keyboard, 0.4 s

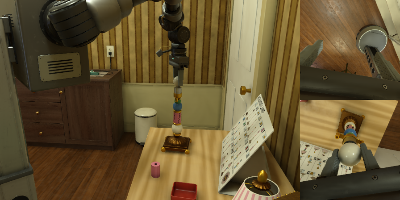R 123 279 1131, 0 100 0, -30 0 95, 43. L -406 91 1421, 0 100 0, 59 0 -81, 110. Base. Camera 1364, 0 31 95, 100 1 0

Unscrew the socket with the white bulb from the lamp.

R> z11
